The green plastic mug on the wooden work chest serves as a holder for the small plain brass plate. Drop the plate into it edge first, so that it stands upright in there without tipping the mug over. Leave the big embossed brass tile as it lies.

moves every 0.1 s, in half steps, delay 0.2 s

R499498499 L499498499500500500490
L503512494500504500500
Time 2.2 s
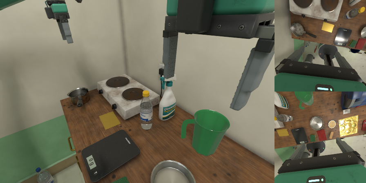C530 R524528298499600499557500418110e481493217 L426523402500600499556499417110e336493392

L510532490499512501500e516526524
L520558486500520503500e524538533
R499500499 L528582483500528503500e528536528
L533596479499532504500e533530521
R499498496 L534598477499536504500e537530520
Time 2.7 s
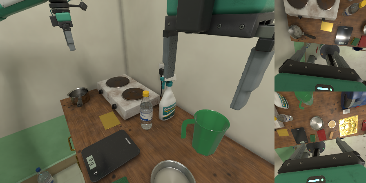C530 R524528298499600499557500418110e481493218 L429533400499600499547500412100e339497396

L534598477499536504500e541530518
L533598479499538504500e544532518
L531594480499538504500e547532516
L530590482499536504500e547530513
L528586483500536503500e547530510
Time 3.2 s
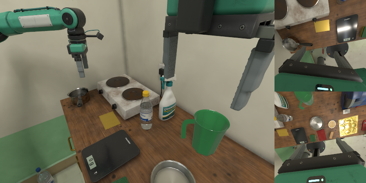C530 R524528298499600499557500418110e481493217 L439562394493600499511499401100e350507402

L527584484501538504500e548532508
L525580486501538504500e549532507
L525578486501536504500e549532504
L524576487501536504500e548532503
L523574489501538504500e547532501
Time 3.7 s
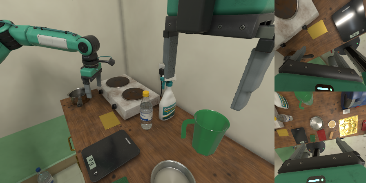C530 R524528298499600499557500418110e481493217 L447585391489599502477500403100e362515404

L521568490503538503500e544530499
L520564492503536503500e541532499
L520560492503536503500e541532499
L518558493503538503500e540530497
L517556494503538503500e535528496
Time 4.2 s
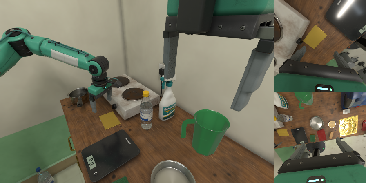C530 R524528298499600499557500418110e481493217 L453604388487599508445500417100e373523404

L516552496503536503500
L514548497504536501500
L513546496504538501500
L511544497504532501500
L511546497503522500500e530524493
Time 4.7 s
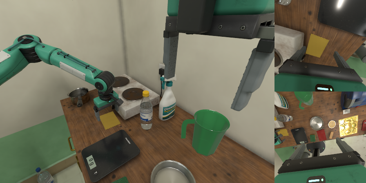C530 R524528298499600499557500418110e481493217 L457617388488598515421500438100e380528404

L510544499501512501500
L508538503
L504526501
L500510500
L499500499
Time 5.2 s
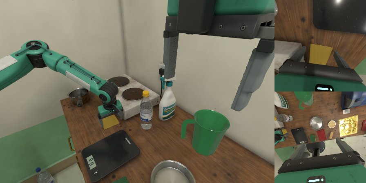C530 R524528298499600499557500418110e481493217 L460630388489598518413500450100e386535403

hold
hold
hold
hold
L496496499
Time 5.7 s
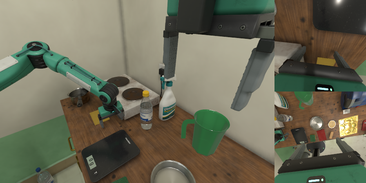C530 R524528298499600499557500418110e481493217 L460630388489598518413500450100e386535403

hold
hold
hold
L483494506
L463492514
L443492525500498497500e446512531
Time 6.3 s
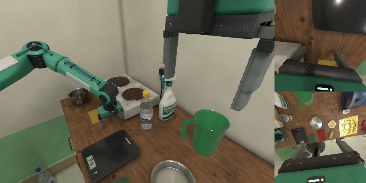C530 R524528298499600499557500418110e481493217 L459630388489598518413500450100e384535404

L435494534500498497510e432518537
L434500541500498500500
L438506542
L451508535500498500500
L466506525500498500500e466516514
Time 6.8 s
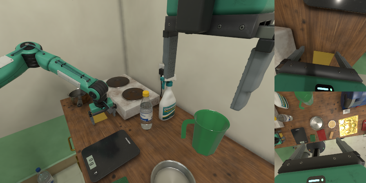C530 R524528298499600499557500418110e481493217 L446629395490598518414501450110e370537411

L482502513e483516508
L492500503
hold
hold
R497498497 L499506496501500501500
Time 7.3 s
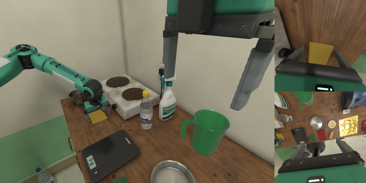C530 R524528298499600499557500418110e481493217 L438630401490598517414500449110e361539414

L497514494
L499518496
L499516496
L499512499
L499508499
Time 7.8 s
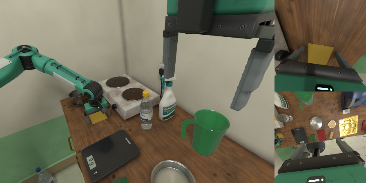C530 R524528298499600499557500418110e481493217 L438634400489598518414500449110e363541414

L499510499500500500465
hold
hold
hold
hold
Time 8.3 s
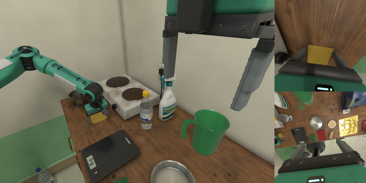C530 R524528298499600499557500418110e481493217 L438634400488598518414499449090e363541414

hold
L499498499497500497500
L499488499493500493500
L500478500489500492500
L497470500484500490500
L497464500479500487500
L499460499476500484500e453506510
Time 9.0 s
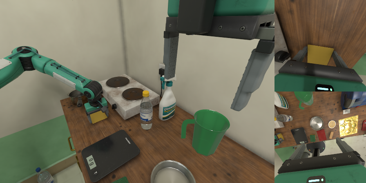C530 R524528298499600499557500418110e481493217 L438632400493599511414500449089e357542415

L499458499472500483500e452506508
L499456499470500482500
L497458500467500482500
L499460499467500482500
L500462497467500482500
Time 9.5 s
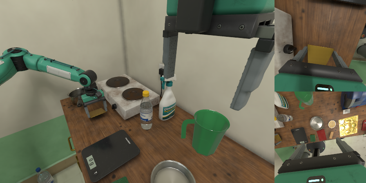C530 R524528298499600499557500418110e481493217 L438621400508599486414500449090e342545418

L499464496467500482500
L499468496469502480500
L500468494469500480500e473520501
L504456484469500483500e480512500
L508442469470500484500e489508500
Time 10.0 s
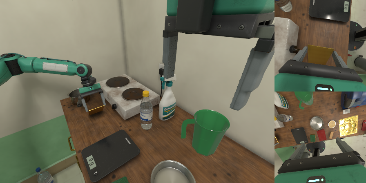C530 R524528298499600499557500418110e481493217 L438612400525587458414500449090e332551419

L523434449472500483500e500504500
L537430432472500483500
L549430428479502487500
L558434428489502492500
L565438429493500496500e564478499
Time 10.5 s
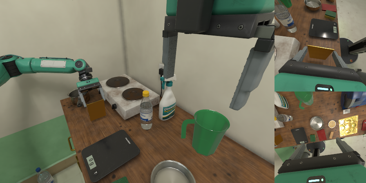C530 R524528298499600499557500418110e481494217 L445597388537568437414499448090e333552419

L569442434494500497500e574470494
L575444436496500496500e579476492
L578448439494498494500e579484489
L583450442493494496500e581482484
L586454445493488496500e576476480
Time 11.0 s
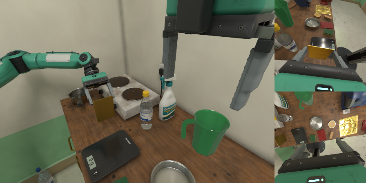C530 R524528298499600499557500418110e481493217 L464582371540563433414500449090e351546417

L588456446494478494500e569476479
L591458449494470494500e564470476
L595460453494466494500e564462470
L598464459494466494500e568458463
L600468462494466494500e569452456
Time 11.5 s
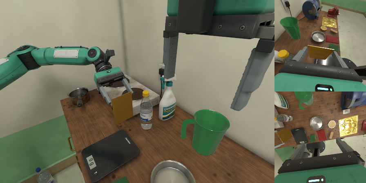C530 R524528298499600499557500418110e481493217 L488570357554557438424500435090e370537411

L602470463496466493500
L600472467496466493500
L605476472497466494500
L605480477499466496500e581444414
L606484482500466497500e583444400
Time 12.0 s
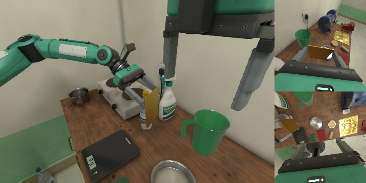C530 R524528298499600499557500418110e481493217 L516563348573552455448500415090e389524396

L606486487499466499500
L606488493500464500500e586486394
L606494501501464499500e588508393
L603496507501466499500e586534400
L591500511499470499500e581556414
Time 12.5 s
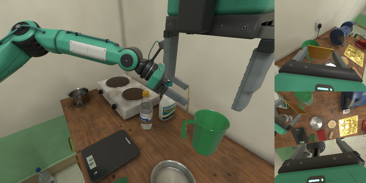C530 R524528298499600499557500418110e481493217 L546560345584551479476500403090e411516369

L575502516500474497500e571572429
L555504518501482499500e554574443
L537502517500490500500
L516500513
hold
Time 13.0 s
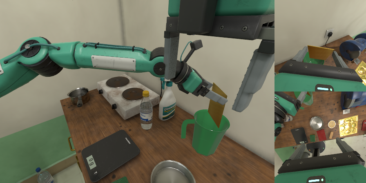C530 R525528297499600499557500418110e481493217 L566561346586551497496500400090e425528353

hold
hold
hold
hold
hold
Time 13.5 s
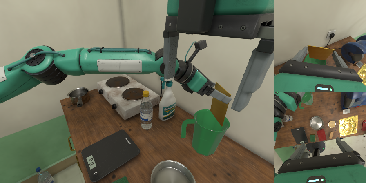C530 R524528298499600499557500418110e481493217 L569561348586551498498500400090e428532351

L492496500
hold
hold
hold
L496510513500500503500
L497528523500500508500
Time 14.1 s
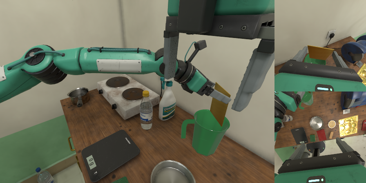C530 R524528298499600499557500418110e481493217 L569561348586551498498500400090e428531351

L497552517500500508500
L497570506
L497580500
L494576500
L493564501
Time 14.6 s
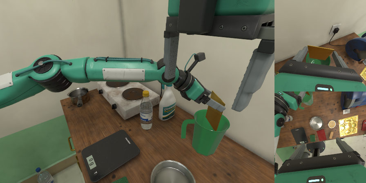C530 R524528298499600499557500418110e481493217 L570576351583555498498500400090e430541352

L493550501
L494534500
L494522500
L494508500
hold
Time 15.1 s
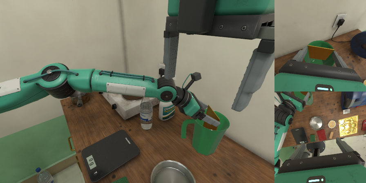C530 R524528298499600499557500418110e481493217 L570590351583555498498500400090e431547353

hold
hold
hold
L494494500
hold
L493494499
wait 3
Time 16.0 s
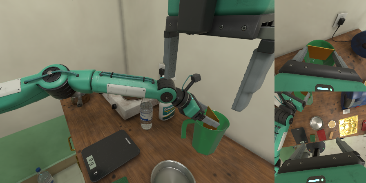C530 R524528298499600499557500418110e481493217 L569590351583555498498500400090e431547353

L494496500500500500510
hold
hold
hold
L493488499
L487468499
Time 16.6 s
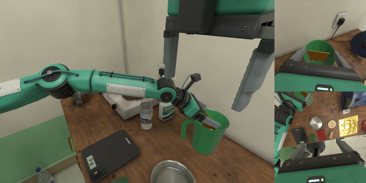C530 R524528297499600499557500418110e481493217 L569589351583555498498500400100e431547353

L477446497501500499511
L469432494
L462426493e475432517
L456426493
L453434493
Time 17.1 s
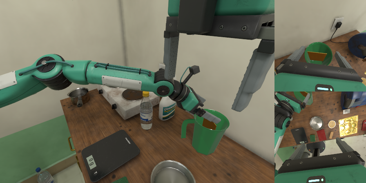C530 R524528298499600499557500418110e481493217 L565578351584555499498501400110e426533358

L455446492
L466464494
L483482497
hold
L497498500
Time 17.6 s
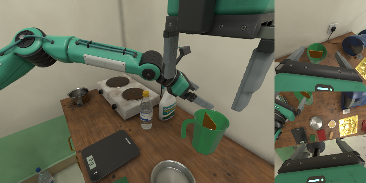C530 R524528297499600499557500418110e481493217 L555565349584555499498501400110e418519361

hold
hold
hold
hold
hold
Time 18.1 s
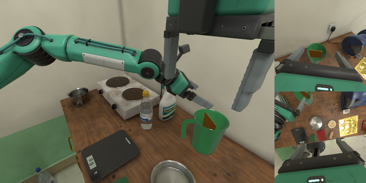C530 R524528298499600499557500418110e481493217 L555565349583555498498500400110e418519361

hold
hold
hold
hold
hold
